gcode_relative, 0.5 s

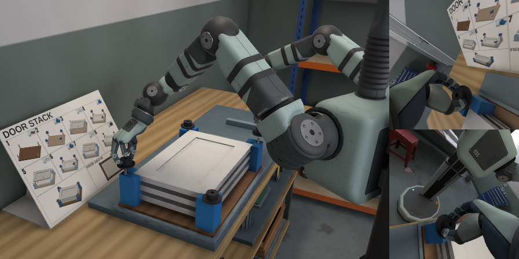R 452 -63 183, 1 -1 -100, -91 41 -1, 25, tips 13 21 104, 19 58 105, 5 59 105, -8 36 47. L 496 418 180, 0 0 -100, 11 -99 0, 25, tips 13 -21 104, 19 -57 105, 5 -59 105, -9 -36 47. Base. Camera -424 838 716, 74 -53 -41, -57 -82 3

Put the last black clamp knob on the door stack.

T1 G91 G1 X-0.9 Y-0.4 Z0.9 A0.0 B0.0 C0.0 S10.4
T1 M100 (thumb) -0.1 1.7 -1.1
T2 G91 G1 X-1.3 Y0.4 Z1.1 A0.0 B0.0 C0.0 S9.9
